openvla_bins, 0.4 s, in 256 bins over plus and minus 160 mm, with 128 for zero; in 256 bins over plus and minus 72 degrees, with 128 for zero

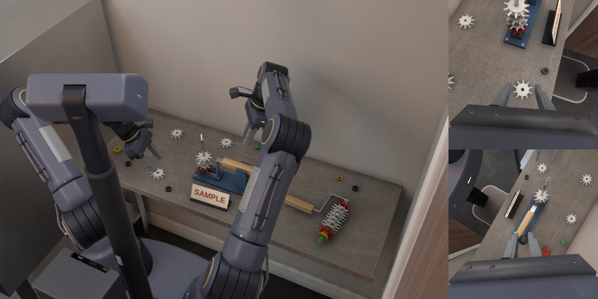R 68 -35 1445, -29 74 60, -13 -65 74, 20. L -230 44 1607, 53 69 50, -23 68 -70, 50. Base. Camera 1192, -4 -72 -69

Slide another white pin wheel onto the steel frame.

50 99 140 131 142 152 0 128 128 128 128 128 128 115 128 128 128
